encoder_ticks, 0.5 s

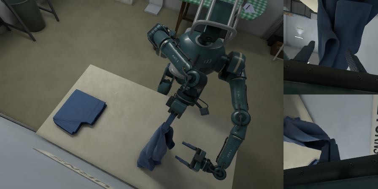R joints 139 0 -119 58 105 -74 -29, 612 -28 1328, 70 -13 -70, 70 -12 71, 2. L joints 83 22 -118 32 13 88 -111, 594 115 1011, -14 -97 -18, 99 -14 -1, 79. Torso joints 416. Base. Camera 822 -65 1915, -44 -16 -88, -41 91 4
3630,2052,693,2710,3248,1205,1718,2,2995,2303,709,2408,2197,3050,791,79,416,0,0,2048

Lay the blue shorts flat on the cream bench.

3631,2053,694,2711,3248,1205,1719,0,2982,2261,726,2415,2190,2998,794,84,416,0,0,2048
